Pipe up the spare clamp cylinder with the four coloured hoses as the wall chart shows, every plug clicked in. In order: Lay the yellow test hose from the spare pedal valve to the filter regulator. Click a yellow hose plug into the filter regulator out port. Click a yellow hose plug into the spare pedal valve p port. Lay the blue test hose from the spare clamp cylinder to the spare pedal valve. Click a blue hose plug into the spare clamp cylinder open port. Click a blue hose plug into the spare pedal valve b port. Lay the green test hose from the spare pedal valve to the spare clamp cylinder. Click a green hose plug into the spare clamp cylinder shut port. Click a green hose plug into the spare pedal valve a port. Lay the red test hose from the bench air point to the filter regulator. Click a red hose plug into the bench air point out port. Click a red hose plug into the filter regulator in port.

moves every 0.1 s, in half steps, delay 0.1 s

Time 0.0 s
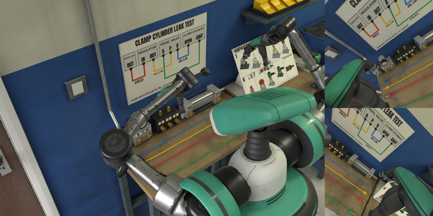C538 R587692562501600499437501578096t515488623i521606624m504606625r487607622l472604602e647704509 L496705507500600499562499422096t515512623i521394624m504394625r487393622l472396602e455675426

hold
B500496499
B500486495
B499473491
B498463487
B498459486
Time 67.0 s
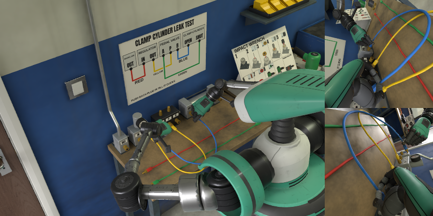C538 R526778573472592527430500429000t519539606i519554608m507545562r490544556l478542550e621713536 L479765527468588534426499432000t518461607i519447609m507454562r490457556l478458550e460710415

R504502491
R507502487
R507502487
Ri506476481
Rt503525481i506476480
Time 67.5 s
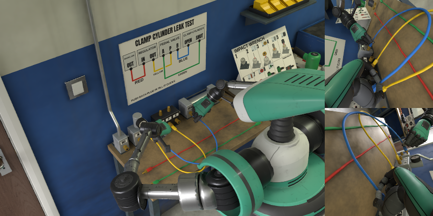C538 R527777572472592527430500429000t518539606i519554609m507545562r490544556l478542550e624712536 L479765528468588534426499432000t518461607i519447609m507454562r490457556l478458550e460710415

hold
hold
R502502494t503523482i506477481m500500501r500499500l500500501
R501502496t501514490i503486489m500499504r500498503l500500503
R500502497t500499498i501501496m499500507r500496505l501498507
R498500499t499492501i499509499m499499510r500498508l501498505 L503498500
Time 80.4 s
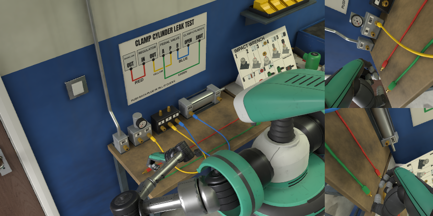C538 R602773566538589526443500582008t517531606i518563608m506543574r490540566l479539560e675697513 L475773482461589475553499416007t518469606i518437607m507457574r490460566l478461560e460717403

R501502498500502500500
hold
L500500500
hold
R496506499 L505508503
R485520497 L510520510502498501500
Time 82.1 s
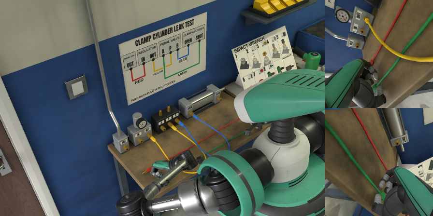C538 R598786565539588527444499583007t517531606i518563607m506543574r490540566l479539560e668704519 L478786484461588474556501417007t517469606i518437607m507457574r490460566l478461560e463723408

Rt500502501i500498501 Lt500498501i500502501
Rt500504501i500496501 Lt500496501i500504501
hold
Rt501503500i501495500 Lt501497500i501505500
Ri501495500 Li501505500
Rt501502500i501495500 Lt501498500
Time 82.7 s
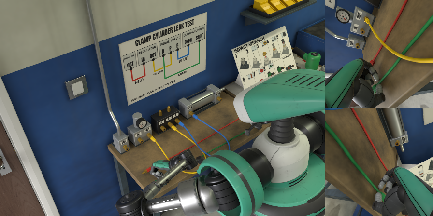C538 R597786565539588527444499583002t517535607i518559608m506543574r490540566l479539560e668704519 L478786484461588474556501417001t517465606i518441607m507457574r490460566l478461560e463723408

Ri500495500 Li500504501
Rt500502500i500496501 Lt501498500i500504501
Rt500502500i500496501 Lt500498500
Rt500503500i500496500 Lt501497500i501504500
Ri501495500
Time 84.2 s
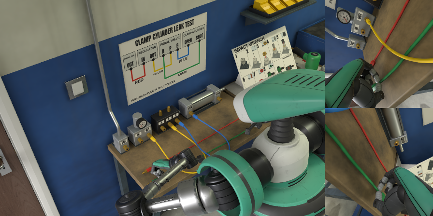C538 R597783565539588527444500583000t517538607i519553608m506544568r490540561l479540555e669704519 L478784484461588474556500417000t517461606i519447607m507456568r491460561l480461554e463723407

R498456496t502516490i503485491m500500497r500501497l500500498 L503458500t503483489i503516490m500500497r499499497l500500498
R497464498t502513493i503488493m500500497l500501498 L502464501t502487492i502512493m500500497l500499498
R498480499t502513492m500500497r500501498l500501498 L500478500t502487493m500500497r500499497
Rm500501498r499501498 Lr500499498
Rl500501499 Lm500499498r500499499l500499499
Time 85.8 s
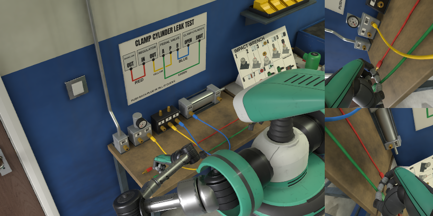C538 R599775561538588528440500580000t517538607i519553608m506545562r490543556l478542551e674698514 L481776481460588475553500415000t517462607i520447608m507455562r489457556l478458551e462721405

R521496471500464500500t502516491i503486491 L539498466500536500500
R508496489498464499500t503518488i504484488e528480461 L524496497500538500500t502485490i502514491
R497494505500464500500t503521486i504482486e519486470 L510494520499540502500t503482488i503516489
R491494513499462502500t504523484i505480484 L508492530500540500500t502485491i502513492
R490494515497462500500t504524482i505478482 L510488531500540500500i502514491
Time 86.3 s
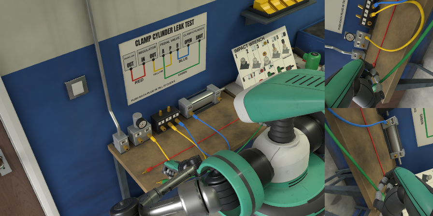C538 R603774556528588539419500559000t517538607i519553608m506545562r490543556l478542551e682691504 L489775476454588488526500403000t517462607i519447608m507455562r489457556l478458551e460717396

R488488513500462500500t504525481i505477481 L514484532500540500500t503482488i503516489
R486484512500464500500 L517480534500540500500t504480486i504518487
R485480511500464500500 L520476537500540500500t504478484i504520485
R485478511500462500500i505477481 L522474538500540500500t504476482i505522483
R485476511500462500500 L525474540498540499500t504475481i505522482
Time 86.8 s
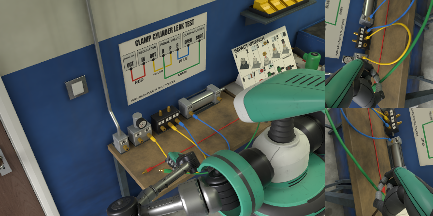C538 R599771559515588545405501530000t518538607i519553608m506545562r490543556l478542551e683688501 L493771485452588504491500400000t517462607i519447608m507455562r489457556l478458551e459713395

R485474511500462500500 L528472547498540499500
R483472513500464500500 L532468555501540498500
R480470518500464500500 L538468567501540498500i505523481e498482555
R478470521500462500500 L546466577500538500500
R473468525500462500500 L552466586500536500500t504474480
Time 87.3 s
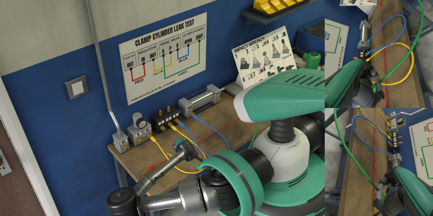C538 R594765563500588547400501498000t518538607i519553608m506545562r490543556l478542551e682684502 L501764499457588520458500409000t517461607i519447608m507455562r489457556l478458551e458709402

R467466528500462500500 L554466590500534500500
R462466532500462500500 L553472594501532498500
R459468537500462500500 L548480598501530498500
R451482548500464500500 L537494603501524498500
R444500561500466500500 L528506606500518500500e538494588
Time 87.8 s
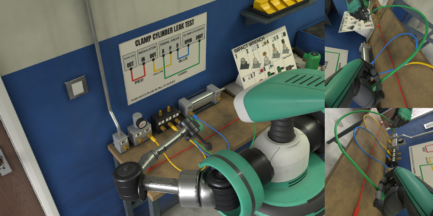C538 R585757570484588545406501465000t518539607i519553608m506545562r490543556l478542551e678691510 L514757522464588531433499425000t517461607i519447608m507455562r489457556l478458551e462707425

R443516565500472500500 L517518600500512500500
R447526563500480500500 L508524592
R456526552500488500500 L502526576501502498500
R464526543500490500500e441530534 L502524563
R473520535 L499520549
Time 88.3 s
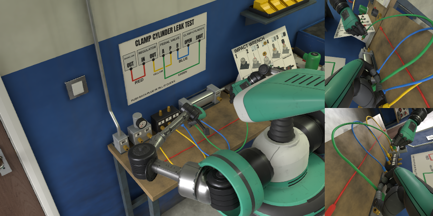C538 R572761585475589539416500445000t518539606i519553608m506545562r490543556l478542551e661706524 L518761547468588534426499432000t517461607i519447608m507455562r489457556l478458551e472707444

R479516526503496500500 L498518538
R488510513t504524482 L496512522t504475481
R495502507t503520486i505480485l500500499 Lt503479485i504520485m500499500r500499499l500500499
R500498500500500500500t502516490i503484489m500501498r500501499 L500500500t502483489i503516489m500499499r500499498l500499499
Rt502513493i503487492m500501499 Lt502486492i503513492r500499499
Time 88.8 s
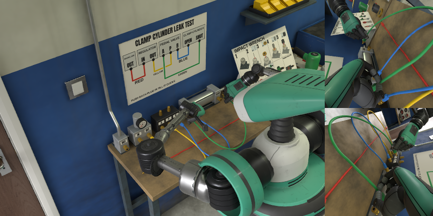C538 R567764591473588539418500442000t518539607i519554608m506545562r490543555l478542551e653710528 L518765555468588534426500432000t517461607i519447608m507455562r490457556l478458551e477709450

hold
R500500500m500500501 Lm500500501r500500501l501501501
Rr500500501l501500501 Li503513491
R503508502498498499500
R509528509497494498500
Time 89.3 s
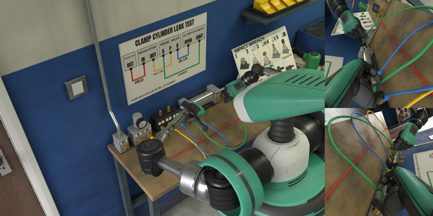C538 R567764591473588538418500442000t518538607i519554609m506546562r490544555l478542550e653710528 L518765555468588535427500432000t517462608i519447609m507454562r490456555l478458550e477709450

R512546514495492497500
R510552517493490495500
R507546517496492495500
R501534516498494496500
R499522512t502514492
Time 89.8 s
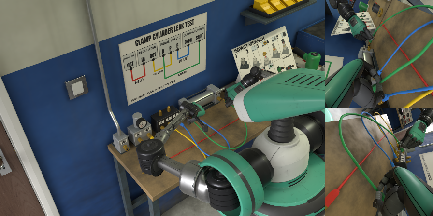C538 R569774594473590533422500437000t518538607i519554609m506546562r490544556l478542551e646714530 L518765555468588535427500432000t517462608i519447609m507454562r490456556l478458551e477709449

R498510506498500499500
R500502503m500499501
hold
hold
hold
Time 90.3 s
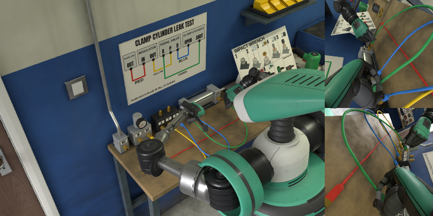C538 R569777596474591532423500436000t518538607i519554609m506545562r490544556l478542551e643716531 L518765555468588535427500432000t517462608i519447609m507454562r490456556l478458551e477709449

hold
hold
hold
hold
hold
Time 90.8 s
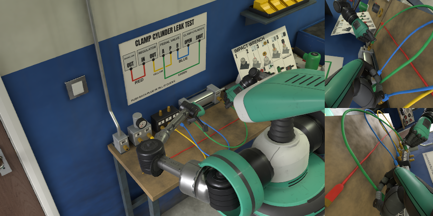C538 R569777596474591532423500436000t518538607i519554609m506545563r490544556l478542551e643716531 L518765555468588535427500432000t517462608i519447609m507454562r490456556l478458551e477709449

hold
hold
hold
hold
hold
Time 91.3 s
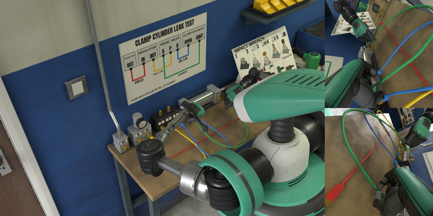C538 R569777596474591532423500436000t518538607i519554609m506545563r490544556l478542551e643716531 L518765555468588535427500432000t517462608i519447609m507454562r490456556l478458551e477709449

hold
R497496500
R493494503
R492496504
R493498507
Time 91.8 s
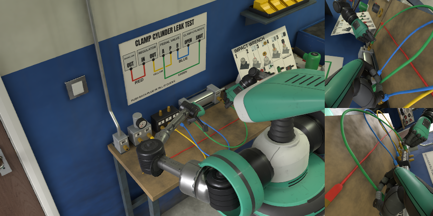C538 R569777596474591532423500436000t518538607i519554609m506545563r490544556l478542551e642716531 L518765555468588535427500432000t517462608i519447609m507454562r490456556l478458551e477709449

R494498508
R494498508
R495500507
R497502505
R499500504
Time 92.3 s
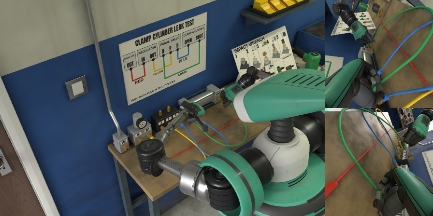C538 R567777598474591532423500436000t518538607i519554609m506545563r490544556l478542551e639716532 L518765555468588535427500432000t517462608i519447609m507454562r490456556l478458551e477709449

Rt502515491i503486490
Rt502517489i504484488
Rt502519487i504482486
Rt503521485i505480484
R498500503t504524482i506477481
R497500505t504525481i506476480
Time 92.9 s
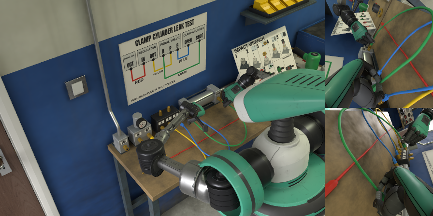C538 R567777598474591532423500436000t518538606i519554608m506545563r490544556l478542551e639716532 L518765555468588535427500432000t517462608i519447609m507454562r490456556l478458551e477709449

R494500508
R492500511
R491500513
R488498513
R488500513
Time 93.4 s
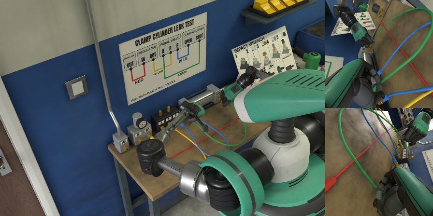C538 R566777600474591532423500436000t518539606i519554608m506545563r490544556l478542551e636716533 L518765555468588535427500432000t517462608i519447609m507454562r490456556l478458551e477709449

R487498515
R486498517
R483498520i506476481
R479498522
R480498520
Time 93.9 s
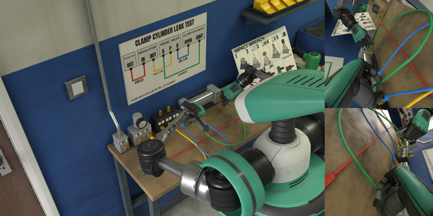C538 R565777601474591532423500436000t518539606i519554608m506545563r490544556l478542551e632716533 L519764555468588535426500432000t517462608i519447609m507454562r490456556l478458551e477709449

R479496522t503525483
R498502503500500500500
hold
hold
hold
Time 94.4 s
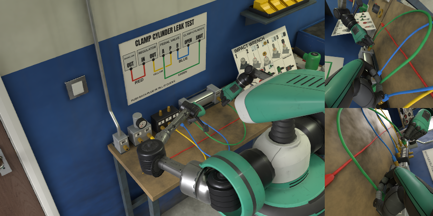C538 R565778601474591532423500436000t518539606i519554608m506545563r490544556l478542551e632717533 L518764555468588535427500432000t517462608i519447609m507454562r490456556l478458551e477709449

hold
hold
R499502502
R503502495
R510502490
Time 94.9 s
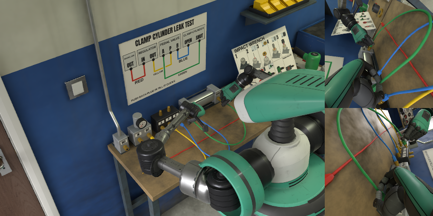C538 R565778601474591531423500436000t518539606i519554608m506545563r490544556l478542551e633717533 L518765555468588535427500432000t517462608i519447609m507454562r490456556l478458551e477709449

R511502488
R508502489t504525481
Ri506476480
hold
hold
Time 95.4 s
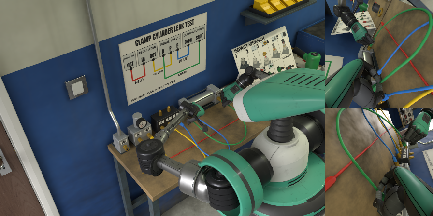C538 R566778600474591532423500436000t518539607i519554609m506545563r490544556l478542551e636717533 L518765555468588534427500432000t517462608i519447609m507454562r490456556l478458551e477709449

R505502496t503523483i505478482m500500501r500499501
R504502498t502512491i503489491m500499505r499500503l501498502
R503502500t500497499i500504497m500499510r500496506l501498507
R503500500t500492501i499509499m500500506r500498505l500498505 L500498497
R502498497t500491501i499510499m500500503r500498506l500499503 L491498491500502500500
